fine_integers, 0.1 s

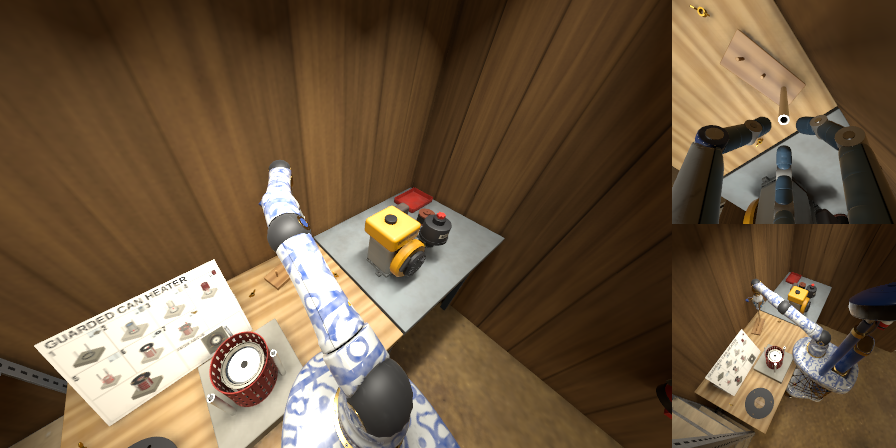R 690 -59 226, 0 -1 -100, 51 -86 1, 32, tips 0 -24 146, 20 12 147, -21 12 146. Base. Camera 13 110 842, 65 -36 -67, -49 -87 0
69041,-5854,22625,30183,8370,-16,3170,0,-2416,14634,2038,1175,14681,-2059,1204,14646,0,0,0

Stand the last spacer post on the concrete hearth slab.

69093,-5862,20967,30184,8370,-20,3179,0,-2424,14633,2044,1184,14676,-2062,1214,14641,-2,3,2
